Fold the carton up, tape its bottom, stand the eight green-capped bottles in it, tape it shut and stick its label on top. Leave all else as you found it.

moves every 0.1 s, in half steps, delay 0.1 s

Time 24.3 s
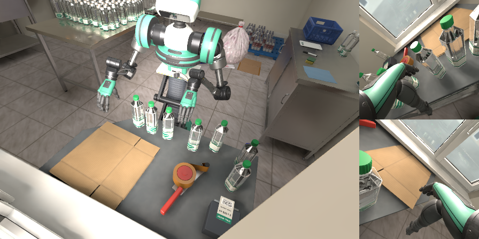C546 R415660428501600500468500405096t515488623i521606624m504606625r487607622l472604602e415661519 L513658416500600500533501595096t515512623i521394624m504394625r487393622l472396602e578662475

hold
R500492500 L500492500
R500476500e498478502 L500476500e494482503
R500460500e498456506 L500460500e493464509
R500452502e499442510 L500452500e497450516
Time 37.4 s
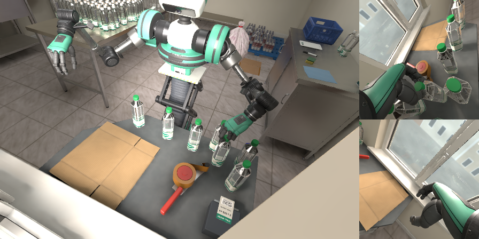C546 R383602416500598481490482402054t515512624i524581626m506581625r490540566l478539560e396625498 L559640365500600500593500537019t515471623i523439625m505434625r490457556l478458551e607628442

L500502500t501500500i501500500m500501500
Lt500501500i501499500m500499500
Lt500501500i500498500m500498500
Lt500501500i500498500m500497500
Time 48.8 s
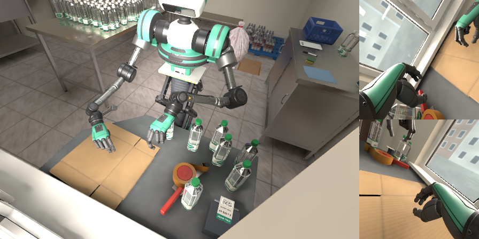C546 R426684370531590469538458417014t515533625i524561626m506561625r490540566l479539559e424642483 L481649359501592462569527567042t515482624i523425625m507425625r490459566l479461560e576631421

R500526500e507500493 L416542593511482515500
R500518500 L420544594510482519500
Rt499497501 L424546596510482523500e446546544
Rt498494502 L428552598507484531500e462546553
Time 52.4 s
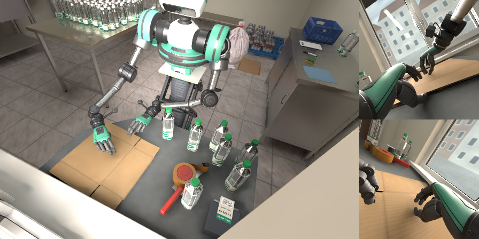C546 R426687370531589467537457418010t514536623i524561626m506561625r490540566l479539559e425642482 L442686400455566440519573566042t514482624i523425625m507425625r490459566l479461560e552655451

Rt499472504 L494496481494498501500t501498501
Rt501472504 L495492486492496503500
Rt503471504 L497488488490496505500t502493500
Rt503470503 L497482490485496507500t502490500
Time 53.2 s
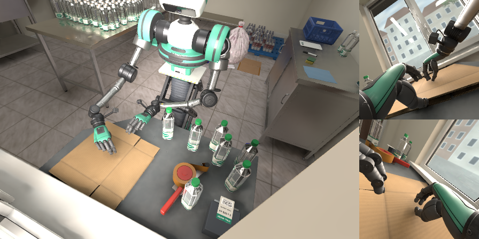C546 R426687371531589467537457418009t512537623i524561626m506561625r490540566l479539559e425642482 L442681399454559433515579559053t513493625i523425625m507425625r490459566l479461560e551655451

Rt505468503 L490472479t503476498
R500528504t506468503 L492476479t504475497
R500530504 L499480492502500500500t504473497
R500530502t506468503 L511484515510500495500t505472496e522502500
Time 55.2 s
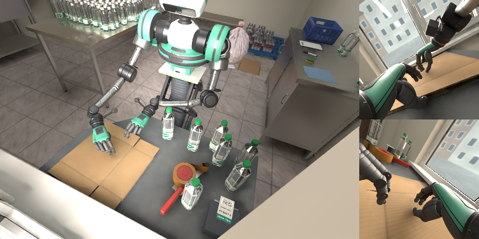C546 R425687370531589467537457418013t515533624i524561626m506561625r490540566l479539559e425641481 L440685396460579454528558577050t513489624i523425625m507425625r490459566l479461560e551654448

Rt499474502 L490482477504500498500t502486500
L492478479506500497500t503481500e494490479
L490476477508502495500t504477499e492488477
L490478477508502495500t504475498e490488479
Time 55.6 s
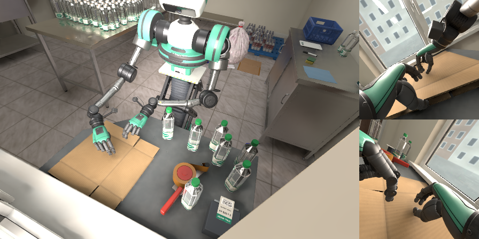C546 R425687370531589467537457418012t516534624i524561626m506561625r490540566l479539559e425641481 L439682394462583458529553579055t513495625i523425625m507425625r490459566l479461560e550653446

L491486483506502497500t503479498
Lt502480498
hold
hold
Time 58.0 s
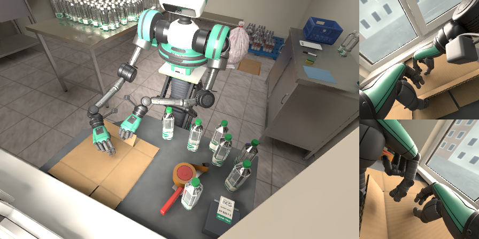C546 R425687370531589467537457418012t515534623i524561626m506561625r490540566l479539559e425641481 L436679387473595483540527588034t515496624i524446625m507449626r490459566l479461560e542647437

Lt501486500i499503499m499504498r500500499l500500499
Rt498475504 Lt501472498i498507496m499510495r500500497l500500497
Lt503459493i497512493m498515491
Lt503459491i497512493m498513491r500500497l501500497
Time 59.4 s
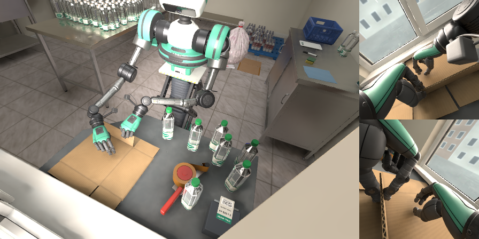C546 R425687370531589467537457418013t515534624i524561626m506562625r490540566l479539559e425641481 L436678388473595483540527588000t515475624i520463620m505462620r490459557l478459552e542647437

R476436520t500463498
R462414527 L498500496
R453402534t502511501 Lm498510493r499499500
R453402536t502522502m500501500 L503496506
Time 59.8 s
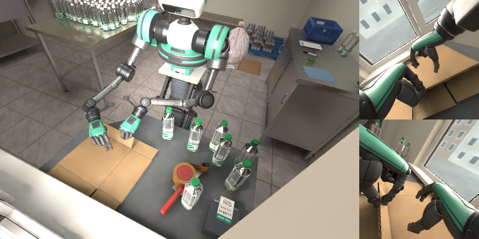C546 R421677373531590469538458417066t514493623i524575626m506574625r490540566l479539559e421642486 L435679386473595483540527588000t516475623i520463620m505461620r490458556l478458551e542647437

R457406541500506498500t500523502 L510486521
R462408543500512498500t499513500 L517468536
R474412550498522496500 L517442536506500499500
R484414551496530496500 L508422519510502497500t503469488i497507496m498511492e496486480
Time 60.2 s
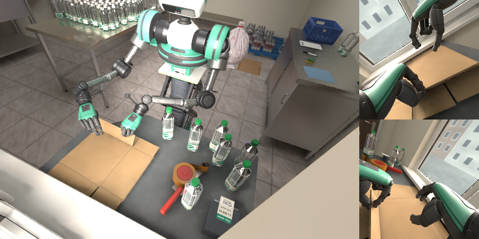C546 R413658381530590467534458416044t515516625i524575626m506575625r490540566l479539559e413641493 L437676390473595482540528588000t516475623i520463620m505461621r490457556l478458551e544648438

R494424554496536496500t500501500 L495404492515502493500e471466463
R498430552498536496500 L483398466517502491500e449452456
R498432550498538496500 L476392456519504492500e438438451
R498434548499538494500 L476394454521504490500e445420439
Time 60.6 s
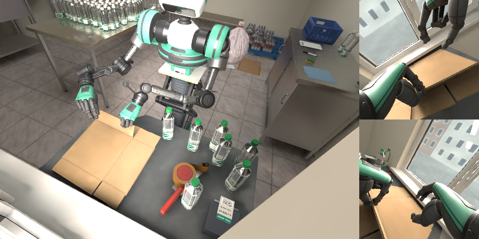C546 R410642391524588459513456411042t515518625i524575626m506575625r490540566l479539559e411644506 L437658390476597490541519589000t516475623i520463620m505461620r490457556l478458551e540643432

R500432550497538494500 L476392454519504490500e445410441
R500432550496536496500 L478392454519502492500e444406453
R500432550498536496500 L478394456519502492500e449394456
R502432546498536496500 L477394458519502492500e460376455
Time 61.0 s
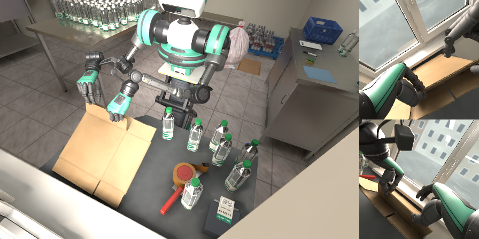C546 R409628401515587452488454412042t515518625i524575626m506575625r490540566l479539559e412646513 L432638381483598504545505589000t516474623i520462621m505461620r490457556l478458551e528626421

R513432537499536494500 L481406460515502493500e469378463
R528434520498534496500 L485422467512502495500e476394480
R553448488498526498500 L492454479e485436491
R574468458500514498500 L499482492t502470489i496509495m498511492
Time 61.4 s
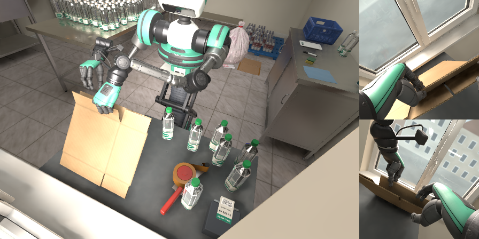C546 R411614408505585448465453419042t515518625i524575626m506575625r490540566l479539559e413646511 L428619374488598515546492588000t516474623i521462621m505462620r490457556l478458551e521603415

R577484444
R562490449
R537496471 L500500500500500500500
hold
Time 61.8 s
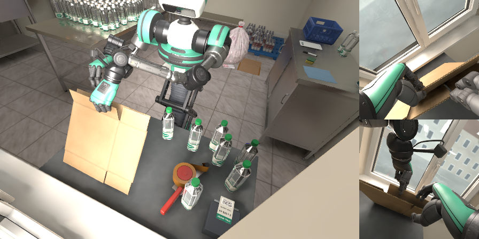C546 R424610399503586448460454421042t515518625i524575626m506575625r490540566l479539559e416644497 L428617373488598516546491588000t516475623i520462621m505462620r490457556l478458551e520600414

R500500500
hold
hold
hold
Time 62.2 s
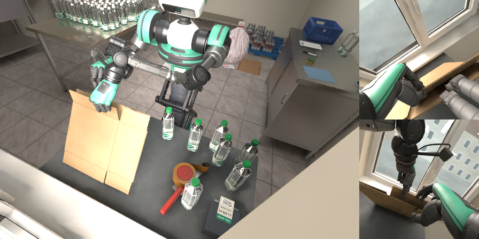C546 R426610398503585448460453421042t515518625i524575626m506575625r490540566l479539559e416644495 L428617373489598516546491588000t516475623i520462621m505462620r490457556l478458551e520600414

hold
L502498502
hold
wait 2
R497514490t500505500i500494500m500495500
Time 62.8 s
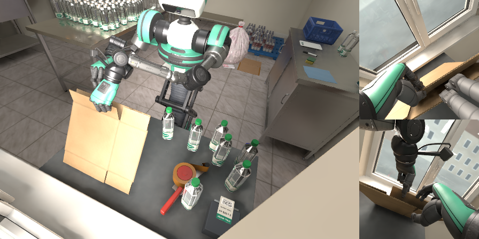C546 R426610398503585448460453421042t515518625i524575626m506575625r490540566l479539559e416644495 L428617374488598516546491588000t516475623i520462621m505462620r490457556l478458551e520600414

R492530479498496502500
R490540471t500506500i500494500m500495500 Li496510493
R490540471498494500500t500505500i500493500m500495500
R492538471t500505500i500493500m500495500
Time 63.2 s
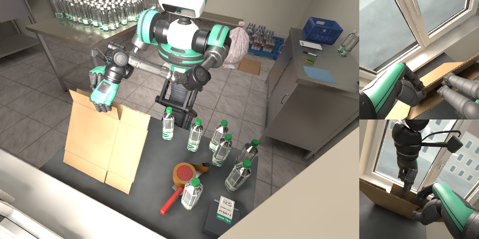C546 R425615393503585448462453421031t515524625i524569626m506570625r490540566l479539559e417645497 L428617374489598516546491588000t516475623i520462620m505462620r490457556l478458551e520600414

R492536475500496500500t500505500i500493500m500495500
R495522484t500505500i500493500m500495500
Rt500505500i500493500m500495500
Rt500505500i500493500m500495500
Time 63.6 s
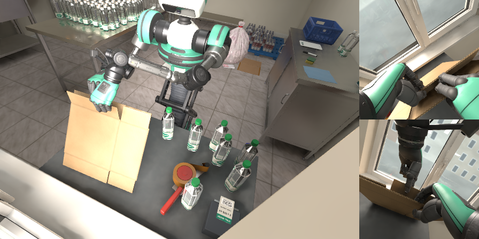C546 R423621389505585448464453420017t515530625i524560626m506563625r490540566l479539559e418646498 L428617373489598516546491588000t516474623i520462620m505463620r490457556l478458551e520600414

Rt500506500i500493500m500495500 Lt501471489
Rt500506500i500493499m500495500
Rt500506500i499498499m500495500
Rt500506500m500495500
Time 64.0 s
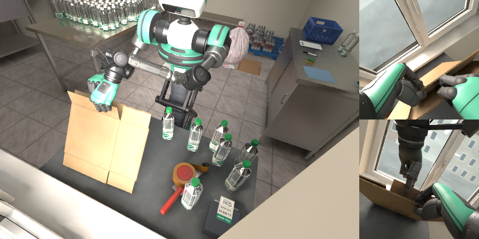C546 R423621389505585448464452420004t515536625i524553626m506557626r490540566l479539559e418646498 L428617374489598516546491588000t516475623i520462620m505463620r490457556l478458551e520600414

Rt500501500m500495500
Rt501508497i499494498m500497498r500500499
Rt502522490i498487495m499490494r500500497l500500498
Rt504535482i496482492m499485490
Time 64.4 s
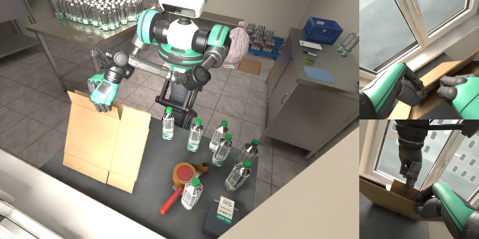C546 R423621389505585448464452420000t515538625i524553625m506554626r490540566l479539559e418646498 L428617374489598516546491588000t516475623i520462620m505463620r490457556l478458551e520600414

R502498502t505536480i495482492m499483490r500500497l500500497 L500496500
R505486508504500498500i495482491r500500497 L502484496e502482496
R507474517508500497500r500500497l501501498 L503468492e505464492
R508466521510500495500r500500497l501501498 L505458486e505454490
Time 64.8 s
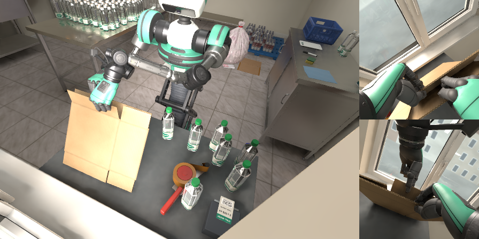C546 R424620390505586449464454419000t514540624i523552625m505553625r490540562l479539556e418646498 L428615373488598516547491588000t516475623i520462620m505463620r490457556l478458551e520599414

R510468523512500495500i496481490r500500497l500501498 L505462484t500471490i496511493m498510492e505456492
R508468521512500495500 L505466482e504458494
R508468521513502493500r500501497l500500498 L505468482e504460496
R506470521515502493500 L505472482496496502500e506472497
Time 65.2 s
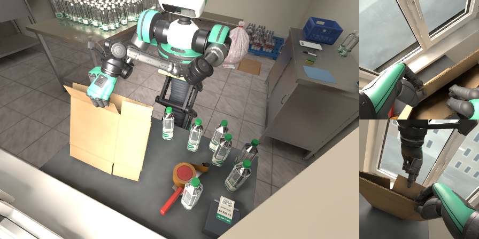C546 R426614394508589455462461416000t515540624i524552625m505554625r491540559l479540554e416643493 L429608371489598516547491588000t517475623i521461621m505463620r490457556l478458551e521590412

R508472521515500493500t505534481i494481491l500501498 L507474483492496505500i495513492
R506472519512500495500 L508478481488496505500
R506474519512500495500r499501499 L508482479488494505500
R504474518512500495500 L508486481488494505500
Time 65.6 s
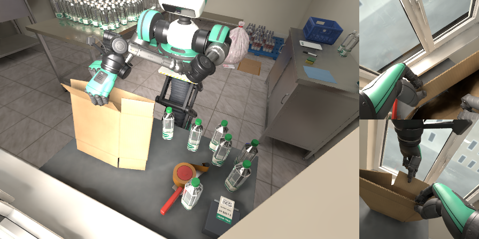C546 R427609398512592463460470413000t515541624i525552626m505554625r491541557l478541552e415639487 L429604368486598511545497589000t517475623i521461621m505462621r490457556l478458551e523587411

R503476518513500493500i493480489r499502499 L508488481488494505500
R503476518513500493500 L510494479488496505500t499471490m498512490
R502476520513500493500 L512498479486496505500
R501476532512500495500e481472488 L520496482486494505500
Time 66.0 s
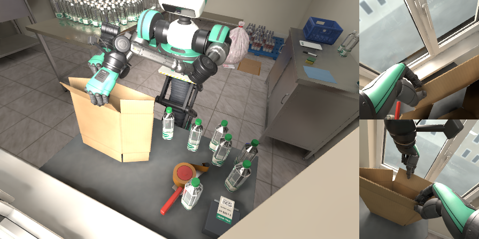C546 R428605401515594471459479411000t516541624i525552625m505553625r490542556l478542551e414635482 L430601364482598503542505591000t517475623i521460622m505461621r490457556l478458551e525587410

R498476544512500495500e466470503 L528490482485494507500
R492474553e456470518 L535486485487494507500
R487472555i493478489e456474526 L541486487488494505500i494515490m498513488
R484472553e455474532 L547488492486494505500
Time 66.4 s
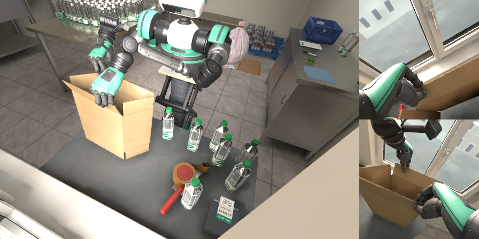C546 R427601409517596477458486410000t516541624i525553626m505553625r490542556l478541551e409630482 L435599361478597495538514591000t516475623i521460622m505461622r490457556l478458551e531589408

R480474547e457474535 L549490494486496505500e551526486
R473482536e459476541 L549494490486496505500
R466490525e460478545 L545496484488494505500
R458496517e462478549 L545500484t499472491m497515487
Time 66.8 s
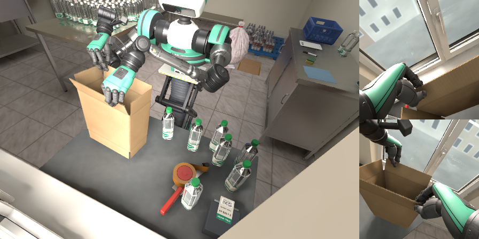C546 R422597418517596477458486410000t515541624i523553626m505553625r490542556l478541551e399624491 L445597360474596486535523591000t517475623i521460622m505460622r490457556l478458551e542593405

R455496510e464478549 L545500486
R453496506t504533482m500484491e468474548 L547500490
R456496502e472476544 L547500494
R464496503e481482531 L540500497
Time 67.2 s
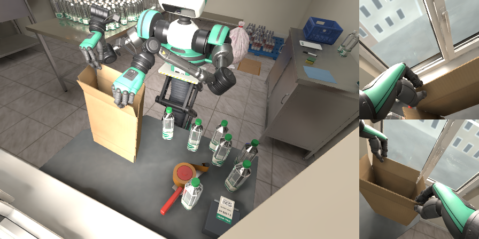C546 R415597418518596477459486410000t515541624i523553626m505553625r490542556l478541551e394621498 L452597359474595485534524591000t517475623i521460622m505460622r490457556l478458551e548595404

R472496502 L532500497
R476498502 L527502494
R478498502 L525500494
R484496503 L521500494
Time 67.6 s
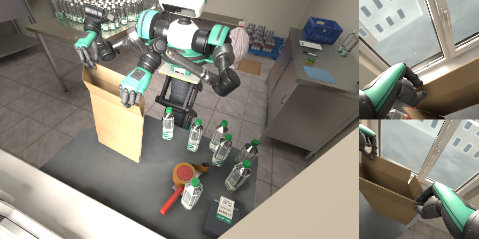C546 R410597418518596477459486410000t515541624i523553626m505553625r490542556l478541551e391619502 L456597359474595485534524591000t517475623i521460622m505460622r490457556l478458551e553596404

hold
R492496505
hold
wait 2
R490508503 L516492499
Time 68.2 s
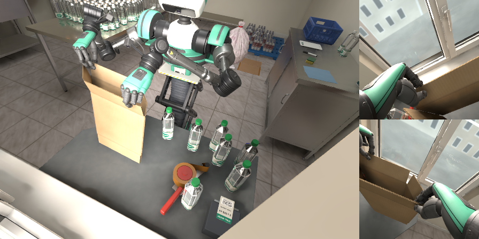C546 R410597418518596477459486410000t516541624i523553626m505554625r490542556l478541551e391619503 L457597360474595485534524591000t517475623i521460622m505460622r490457556l478458551e554596404

R486516503 L521486508
R480514502t503533483i495477488m499484491 L525486508t498471490i493516489
R476504502 L526494502
R480498500 L522500496
